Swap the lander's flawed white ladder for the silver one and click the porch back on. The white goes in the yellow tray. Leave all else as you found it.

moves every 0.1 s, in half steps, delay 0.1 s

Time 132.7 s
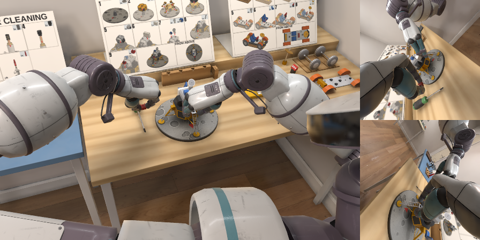C544 R516660417480588543404492474010t522537653i523579655m509554585e642674386 L476653418491590543408509461001t522456653i524426654m509445578e396600291

R529460492501500502500m500500503 L504500499t502480493
R552454497501498502500m500500503 L522494498
R572454504501498502500 L545490492
R589458516501498502500m500500502 L571482490
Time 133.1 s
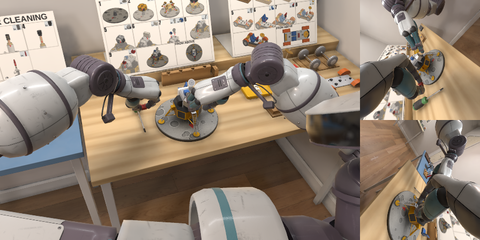C544 R521652416480588544404491473009t522537653i523580655m509554591e646671387 L477652417491590543408509461000t521456653i524426654m509445578e396600292

R598468527 L587480487
R600476538503500500500 L600476487e518444558
R593484543 L604478486
R577490539 L598486491500500500500
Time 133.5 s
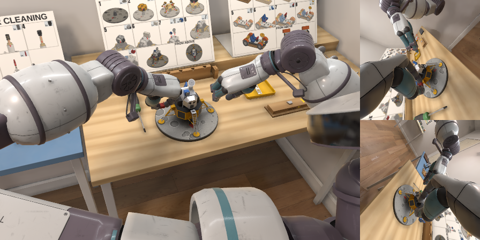C544 R540645421478587545404490472009t522537653i523580655m509554593e661667384 L493648415491590543408509461000t521456653i524426654m509445578e398590300

R558492531500498500500 L585496501
R533496519 L566512512
R512498508500500500500 L549524520
L530530522
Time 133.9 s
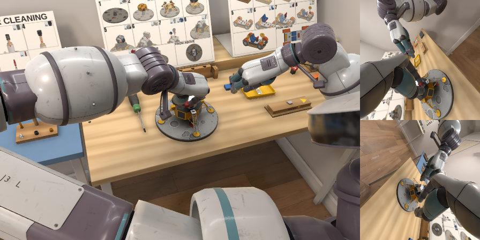C544 R552643427477586545405490471009t522537653i523580655m509554593e670666380 L511647415490590543408509461000t521456653i524426654m509445578e404578314

R497500500 L519530521
L508526514
L503518508
L500510503
